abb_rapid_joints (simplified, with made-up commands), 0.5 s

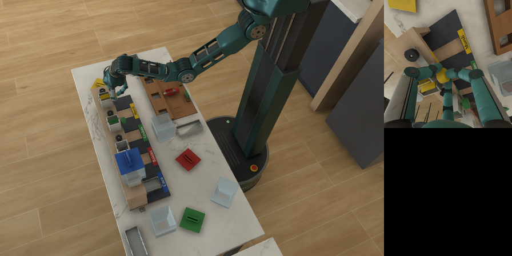R joints 8 45 70 -28 -85 -135, 642 -131 173, 5 2 -100, -53 85 -1, 16, tips 0 -22 152, 3 2 143, -20 11 152. Torso joints 644. Base. Camera 747 850 1347, -26 -49 -83, -92 38 6
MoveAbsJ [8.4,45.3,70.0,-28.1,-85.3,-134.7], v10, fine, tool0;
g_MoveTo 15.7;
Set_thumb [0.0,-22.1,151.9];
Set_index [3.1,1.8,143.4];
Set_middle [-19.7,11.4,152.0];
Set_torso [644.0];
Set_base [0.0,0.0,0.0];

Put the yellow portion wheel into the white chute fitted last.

MoveAbsJ [8.2,44.6,68.9,-28.8,-84.2,-132.9], v30, fine, tool0;
g_MoveTo 0.6;
Set_thumb [-1.0,-2.1,142.9];
Set_index [2.1,0.8,142.4];
Set_middle [1.3,-9.7,137.4];
Set_base [-0.2,0.0,0.0];
